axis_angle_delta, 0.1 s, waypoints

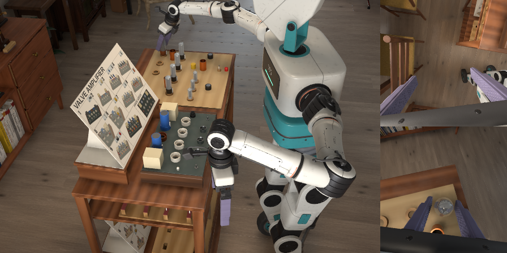R 489 -782 67, 31 -27 -91, -64 -77 0, 54. L 400 441 248, 0 0 -100, 0 -100 0, 128. Base. Camera 546 1246 1233, -7 -76 -65, -99 12 -4

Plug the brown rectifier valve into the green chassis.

right position: 0.0 0.0 -0.1; gripper: 1.4
left position: 0.1 0.0 -0.1
base: 0.0 0.0 -0.1
